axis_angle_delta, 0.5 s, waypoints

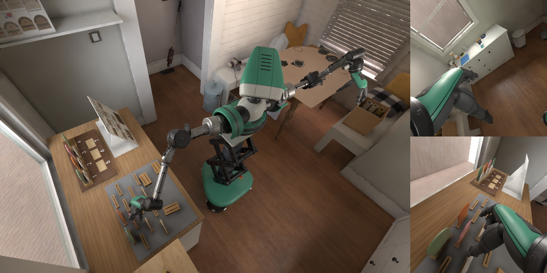R 62 -846 159, 6 -34 -94, -99 -15 -1, 62, tips 15 -6 124, 15 99 125, 6 44 74, -10 40 66, -21 39 59. L 342 392 592, 0 0 -100, -100 0 0, 96, tips 15 12 123, 21 -106 124, 4 -106 125, -13 -107 122, -28 -104 102. Base. Camera 505 -794 1268, -46 41 -79, 60 79 6

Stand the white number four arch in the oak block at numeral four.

right position: 5.7 2.9 -6.8; rotation: -0.04 -0.01 -1.00 8.9; gripper: 6.2; thumb: 0.0 0.1 0.0; index: 0.0 -0.1 0.0; middle: 0.0 0.0 0.0; ring: 0.0 -0.1 -0.1; little: 0.0 0.0 0.0
left position: 0.1 0.0 0.0
base: 0.0 0.0 0.0
